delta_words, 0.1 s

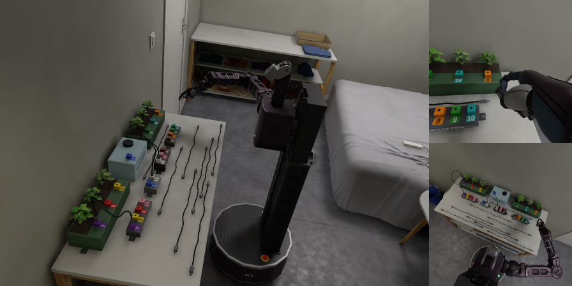R -54 894 1693, -25 85 -46, -83 6 55, 0, tips 27 66 79, 24 92 101, 5 34 53, -8 32 49, -18 31 46. Base. Camera 1075, 7 57 82, 99 -12 0

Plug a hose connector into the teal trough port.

R near 1 tipaway 0t500500500i500500500m500500500r500500501l500500500 B503487502
